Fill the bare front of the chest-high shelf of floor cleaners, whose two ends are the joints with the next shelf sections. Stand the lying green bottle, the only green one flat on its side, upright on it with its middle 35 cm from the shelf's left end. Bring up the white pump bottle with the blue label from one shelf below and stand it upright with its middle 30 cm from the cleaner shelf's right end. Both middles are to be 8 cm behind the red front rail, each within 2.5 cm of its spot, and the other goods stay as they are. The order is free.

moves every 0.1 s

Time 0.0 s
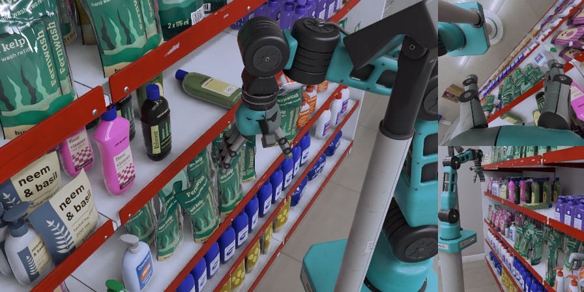C540 R517642415500600500402500480106t500436622i519562623m500562623r481562623

hold
R499501504500502501500
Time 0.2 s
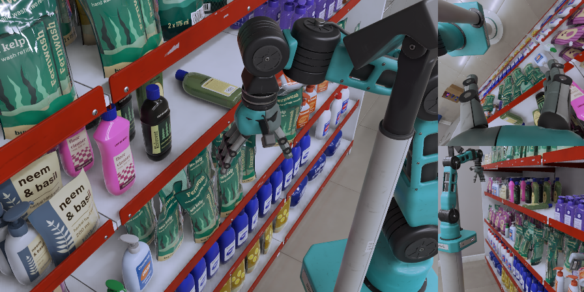C540 R517642415499600500402500480106t500436622i519562623m500562623r481562623

R498503510500505502500
R497506520500511504500
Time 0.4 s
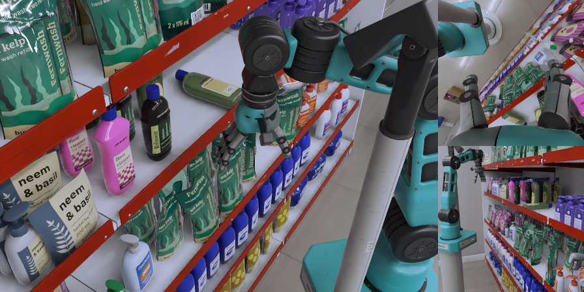C540 R516643417498600500401498483106t500436622i519562623m500562623r481562623

R495509531499517507500
R493512542499523510500
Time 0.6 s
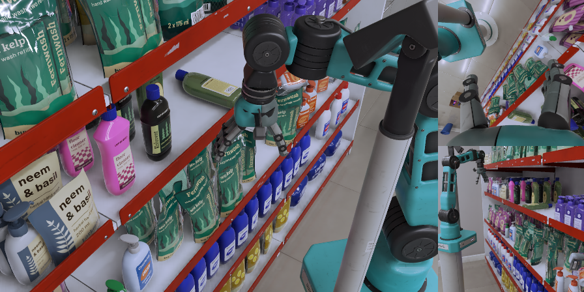C540 R515645425492600500400492499106t500436622i519562623m500562623r481562623

R492515551499528512500
R492517557500531512500
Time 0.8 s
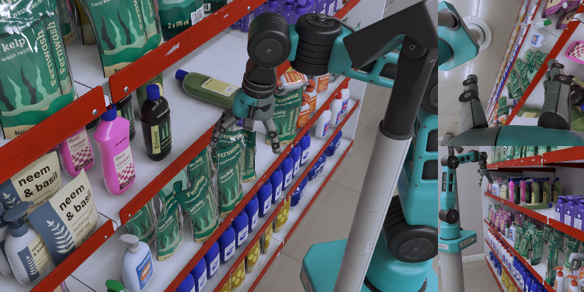C540 R513648432486599501402486514106t500436622i519562623m500562623r481562623

R493518560500531513500
R493518559500531513500
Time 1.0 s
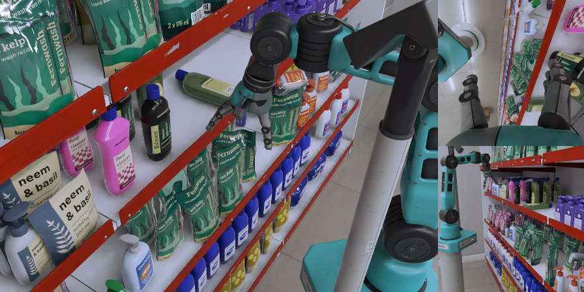C540 R511652448476597506412476541106t500436622i519562623m500562623r481562623

R494517560499532514500
R494516560498531514500
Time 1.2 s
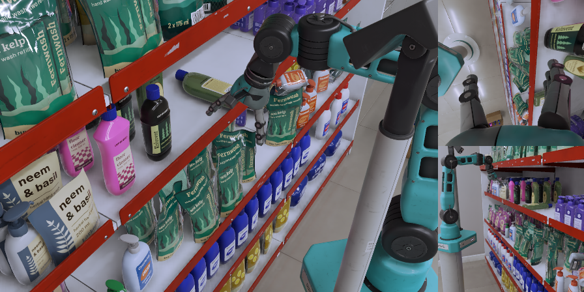C540 R509656460468594511426469560106t500436622i519562623m500562623r481562623

R494516561497530514500
R495517562496530514500
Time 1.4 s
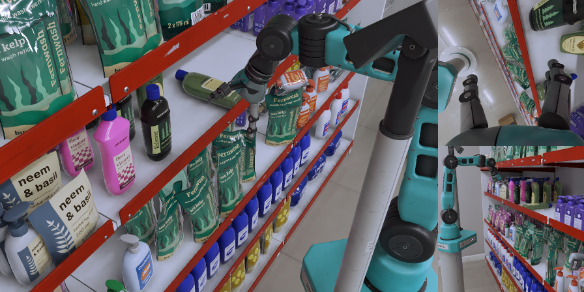C540 R508658470464592514439465571106t500436622i519562623m500562623r481562623

R496517563494529515500
R497516564492528516500
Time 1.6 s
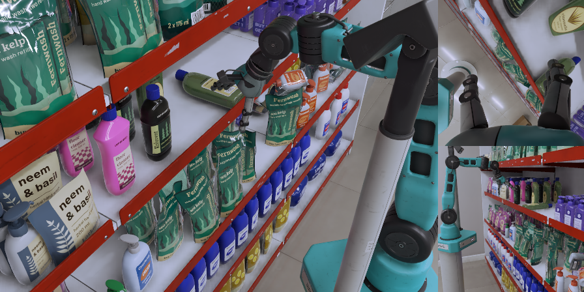C540 R507663486456588519465463586106t500436622i519562623m500562623r481562623

R497515564491527517500
R498515564490527518500
